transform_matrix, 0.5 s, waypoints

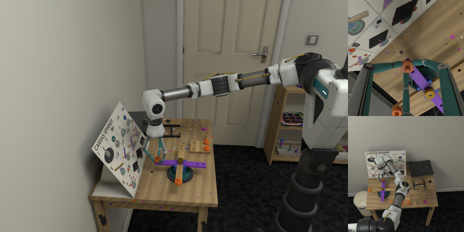R 664 -116 88, 0 0 -100, -94 -33 0, 27, tips 0 -16 198, 19 12 199, -18 11 199. Base. Camera 506 871 900, 7 -86 -50, -100 -7 0
matrix: 0.331 -0.944 -0.001 0.664 -0.944 -0.331 -0.001 -0.116 0.001 0.001 -1.000 0.088; gripper: 0.027; thumb: 0.000 -0.016 0.198; index: 0.019 0.012 0.199; middle: -0.018 0.011 0.199
base: 0.000 0.000 0.000

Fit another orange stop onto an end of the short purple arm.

matrix: 0.331 -0.944 -0.001 0.664 -0.944 -0.331 -0.001 -0.116 0.001 0.001 -1.000 0.084; gripper: 0.015; thumb: 0.000 -0.016 0.199; index: 0.020 0.012 0.200; middle: -0.018 0.011 0.200
